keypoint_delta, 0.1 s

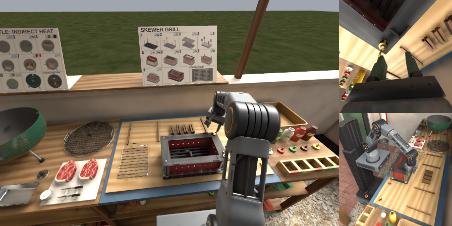R 253 545 544, -1 100 0, -84 -1 54, 46. Base. Camera 718, 0 63 77, 100 0 0

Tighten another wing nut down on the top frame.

R514500496498499496505500506 B500500500
